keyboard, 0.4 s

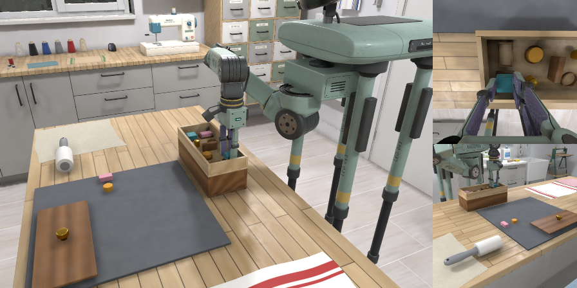R 42 469 879, 0 100 0, -39 0 92, 31. Base. Camera 585, 0 45 89, 100 0 0

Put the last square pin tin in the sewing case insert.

> f5 w1 x8
